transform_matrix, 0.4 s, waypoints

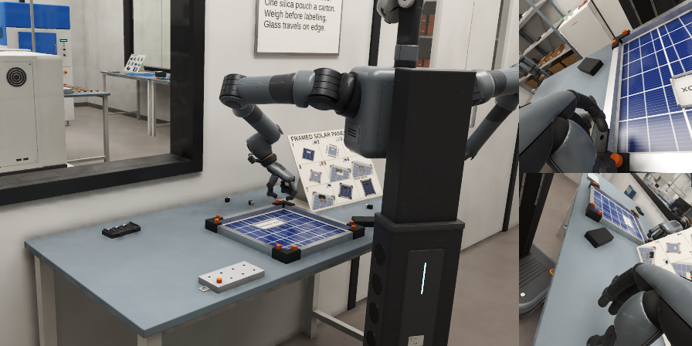R 393 -323 76, 0 0 -100, -9 100 0, 39, tips 17 19 124, 26 75 125, 6 74 125, -13 40 66. L 462 217 47, 0 0 -100, 50 87 0, 20, tips 17 -21 108, 26 -71 109, 6 -44 71, -13 -40 64. Base. Camera -1377 764 620, 94 -23 -24, -23 -97 4
right matrix: -0.996 -0.090 0.002 0.393 -0.090 0.996 -0.002 -0.323 -0.002 -0.002 -1.000 0.076; gripper: 0.039; thumb: 0.017 0.019 0.124; index: 0.026 0.075 0.125; middle: 0.006 0.074 0.125; ring: -0.013 0.040 0.066
left matrix: -0.867 0.498 0.002 0.462 0.498 0.867 0.001 0.217 -0.001 0.002 -1.000 0.047; gripper: 0.020; thumb: 0.017 -0.021 0.108; index: 0.026 -0.071 0.109; middle: 0.006 -0.044 0.071; ring: -0.013 -0.040 0.064
base: 0.000 0.000 0.000

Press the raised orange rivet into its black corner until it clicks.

right ring: -0.013 0.040 0.067
left matrix: -0.867 0.498 0.001 0.457 0.498 0.867 0.000 0.209 -0.001 0.001 -1.000 0.034; thumb: 0.017 -0.022 0.108; middle: 0.006 -0.044 0.074; ring: -0.013 -0.040 0.067
